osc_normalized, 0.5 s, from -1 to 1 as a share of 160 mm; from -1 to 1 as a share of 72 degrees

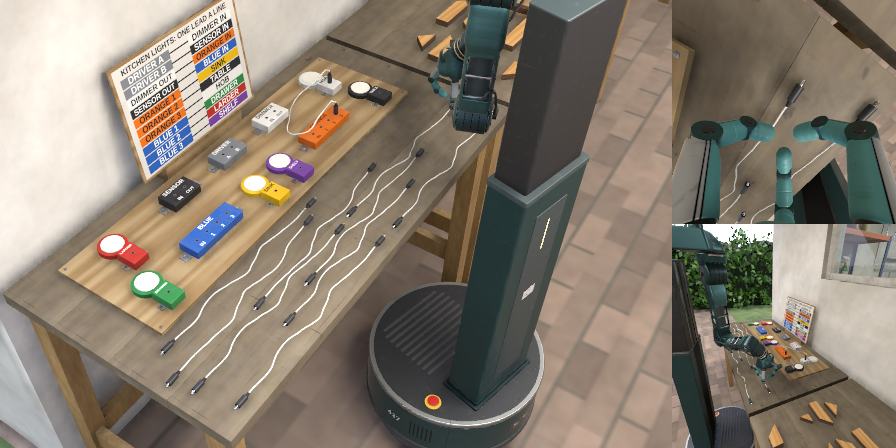R 303 -206 54, 0 0 -100, -97 -25 0, 24, tips 0 -21 137, 18 10 137, -18 10 137. Base. Camera -770 1224 1346, 51 -48 -71, -68 -74 1

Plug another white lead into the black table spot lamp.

[0.021, -0.031, -0.278, 0.000, 0.000, 0.000, 0.67, 0.000, 0.000, 0.000, 0.000, 0.000, 0.000, 0.000, 0.000, 0.000, 0.000, 0.000, 0.000]
